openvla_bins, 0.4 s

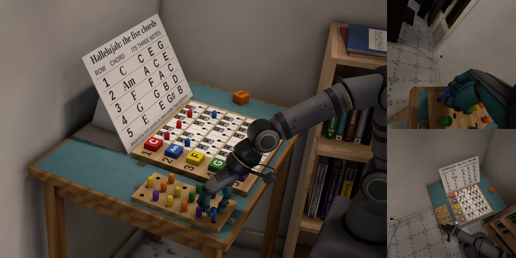R 50 193 1349, -7 85 52, -94 11 -31, 10, tips 13 29 104, 19 51 105, 5 52 105. Base. Camera 918, 7 -85 -52

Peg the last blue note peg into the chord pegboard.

125 83 164 127 147 140 0 128 128 128 128 128 128 128 128 128 128 128 128
